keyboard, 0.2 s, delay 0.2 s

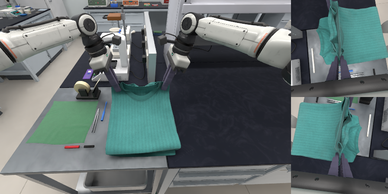R 84 369 440, -26 97 -3, -6 2 100, 7. L -124 369 429, 26 96 -2, 5 -3 -100, 7. Base. Head 0 45. Camera 1375, 0 70 71, 100 0 0

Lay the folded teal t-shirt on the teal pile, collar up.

R> f14 w11 i1 x2 L> f13 w10 i1 x1
